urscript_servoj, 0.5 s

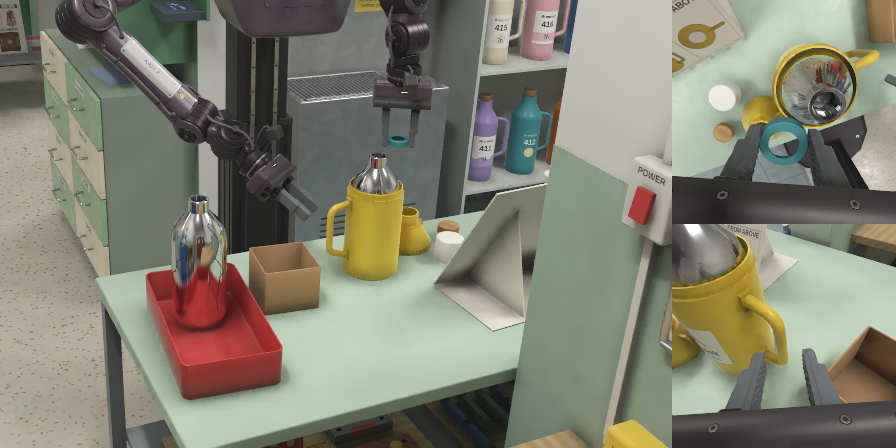R joints 64 59 -122 110 20 -14 64, 463 -115 143, 61 57 -55, 68 -73 0, 33. L joints 106 20 -115 95 -69 13 138, 482 67 275, 0 0 -100, -45 -89 0, 42. Torso joints 859. Base. Camera 1995 -845 924, -80 42 -43, 44 90 5
servoj([1.1124, 1.0344, -2.1302, 1.9166, 0.3434, -0.2457, 1.1212]) # right
rq_move(177) # right
servoj([1.8526, 0.3443, -2.0060, 1.6637, -1.2128, 0.2330, 2.4075]) # left
rq_move(159) # left
set_torso([0.859])
set_base([0.000, 0.000, 0.0000])

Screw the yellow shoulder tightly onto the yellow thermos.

servoj([1.1041, 1.0262, -2.1300, 1.9074, 0.3595, -0.2354, 1.1174]) # right
servoj([1.8109, 0.2007, -1.9757, 1.5280, -1.2231, 0.2477, 2.4274]) # left
rq_move(186) # left
set_base([0.000, 0.000, -0.0001])
